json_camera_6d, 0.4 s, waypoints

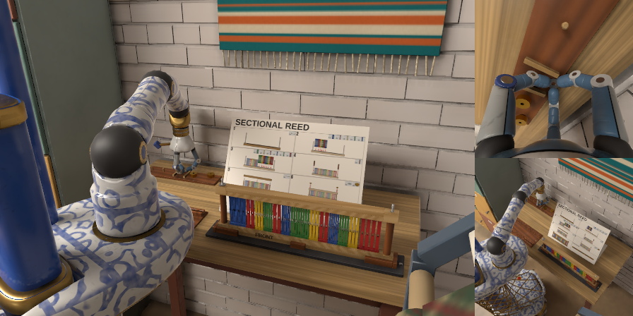R -201 51 1562, 3 92 38, 39 -36 85, 14, tips 0 -15 133, 13 7 133, -13 7 133. Base. Camera 664, -3 -92 -39
{"arm": {"position": [-0.201, 0.051, 1.562], "rotation": [-0.923, -0.126, 0.365, 0.385, -0.363, 0.848], "gripper": 0.014, "thumb": [0.000, -0.015, 0.133], "index": [0.013, 0.007, 0.133], "middle": [-0.013, 0.007, 0.133]}, "base": [0.000, 0.000, 0.000]}

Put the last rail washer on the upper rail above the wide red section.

{"arm": {"position": [-0.201, 0.046, 1.560], "rotation": [-0.924, -0.124, 0.361, 0.381, -0.363, 0.850], "gripper": 0.000, "thumb": [0.000, -0.012, 0.131], "index": [0.008, 0.005, 0.130], "middle": [-0.009, 0.005, 0.130]}, "base": [0.000, 0.000, 0.000]}
